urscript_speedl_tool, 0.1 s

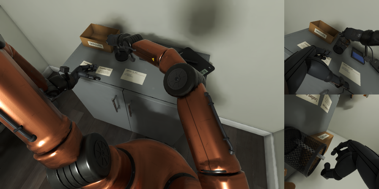R -137 514 641, 3 50 86, -100 2 2, 15, tips 14 19 91, 15 58 91, 5 37 57, -8 35 50. L -204 504 412, 89 36 27, 36 -24 -90, 81, tips 13 10 103, 18 -89 104, 3 -89 105, -11 -90 102. Camera 634, 0 86 51, 100 0 0

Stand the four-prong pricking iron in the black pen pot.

speedl(in_tool([-0.050, -0.047, -0.153, 0.00, 0.00, 0.00]), a=5) # right
rq_move(211) # right
set_thumb([0.000, 0.000, 0.000]) # right
set_index([0.000, 0.000, 0.000]) # right
set_middle([0.000, 0.011, 0.013]) # right
set_ring([0.000, -0.002, 0.016]) # right
speedl(in_tool([0.000, 0.000, 0.000, 0.00, 0.00, 0.00]), a=5) # left
rq_move(0) # left
set_thumb([0.000, 0.000, 0.000]) # left
set_index([0.000, 0.000, 0.000]) # left
set_middle([0.000, 0.000, 0.000]) # left
set_ring([0.000, 0.000, 0.000]) # left
